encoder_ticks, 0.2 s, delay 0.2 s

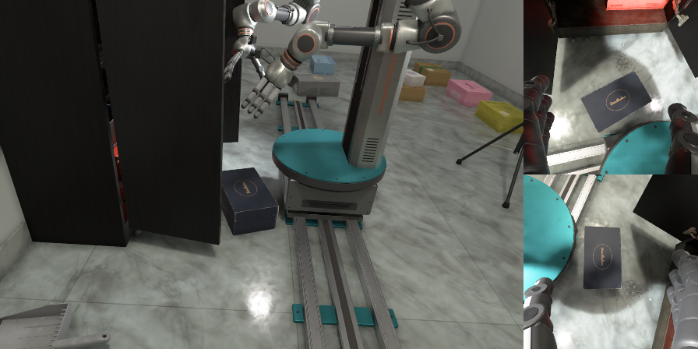R joints 6 28 -54 118 44 -71 30, 336 -30 494, -9 56 -83, 90 40 17, 126, tips 0 -75 145, 23 74 147, 0 74 147, -23 74 147. L joints -45 -3 -19 129 -10 -51 91, 285 173 499, 54 -19 -82, -19 -98 10, 126, tips 0 76 145, 23 -74 147, 0 -74 147, -23 -74 147. Torso joints 516. Base. Camera 267 1258 879, -1 -86 -51, -100 -3 7
2120,2363,1429,3387,2544,1236,2390,126,0,-75,145,23,74,147,0,74,147,-23,74,147,1537,2017,1836,3512,1933,1462,3087,126,0,76,145,23,-74,147,0,-74,147,-23,-74,147,516,0,0,2048

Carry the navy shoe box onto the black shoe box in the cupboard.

2121,2364,1430,3395,2545,1230,2395,126,0,-75,145,23,74,147,0,74,147,-23,74,147,1536,2017,1834,3521,1931,1454,3087,126,0,76,145,23,-74,147,0,-74,147,-23,-74,147,473,0,0,2048
